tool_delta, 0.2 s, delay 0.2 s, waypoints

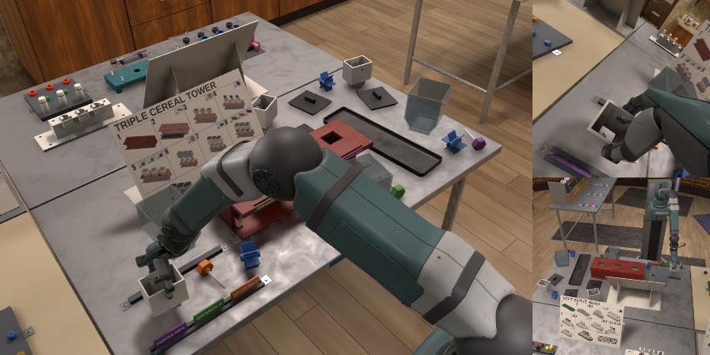R -264 914 690, -2 96 -29, -53 24 81, 57, tips 16 11 124, 21 82 126, 4 84 125. Base. Camera 1811, -3 66 75, 100 4 0

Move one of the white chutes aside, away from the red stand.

R497505519500500500485t501519498i500487499m500492499
